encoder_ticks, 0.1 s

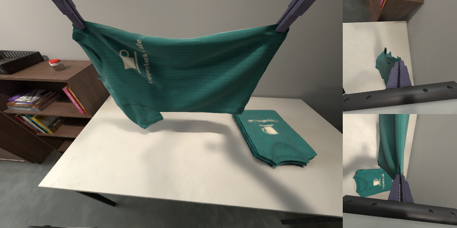R joints 127 37 -86 69 -87 102 -56, 576 -275 529, 47 -1 -88, 88 -2 47, 4. L joints 131 41 -95 64 -82 98 -68, 587 328 527, 47 -1 -88, 88 -2 47, 3. Torso joints 401. Base. Camera 152 6 573, 71 5 -70, 7 -100 0
3495,2474,1069,2839,1057,3205,1406,4,3537,2512,971,2774,1111,3158,1274,3,401,0,0,2048

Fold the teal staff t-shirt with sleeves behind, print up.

3495,2475,1069,2841,1056,3205,1406,1,3538,2513,971,2776,1110,3157,1275,1,401,0,0,2048
